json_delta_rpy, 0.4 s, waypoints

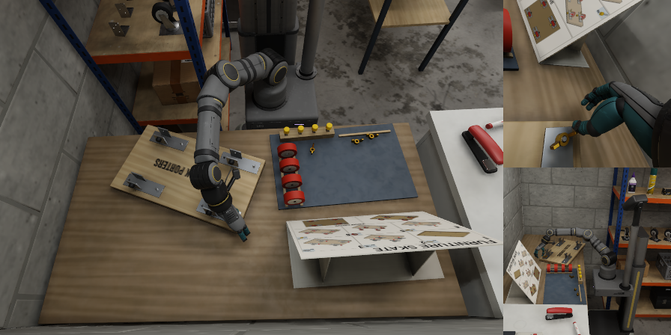R 625 -112 54, -1 0 -100, 85 52 0, 31, tips 14 19 104, 20 63 105, 6 63 105. Base. Camera 842 -33 890, -44 -4 -90, 1 100 -5

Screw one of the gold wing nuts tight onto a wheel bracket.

{"arm": {"position": {"x": -2.7, "y": -2.5, "z": 9.6}, "rotation": {"roll": 0.0, "pitch": 0.0, "yaw": 2.3}, "grip": 0.28, "thumb": {"thumb_x": -2.0, "thumb_y": 3.2, "thumb_z": 0.0}, "index": {"index_x": 0.0, "index_y": -5.5, "index_z": 0.0}, "middle": {"middle_x": 0.0, "middle_y": -5.4, "middle_z": 0.0}}}
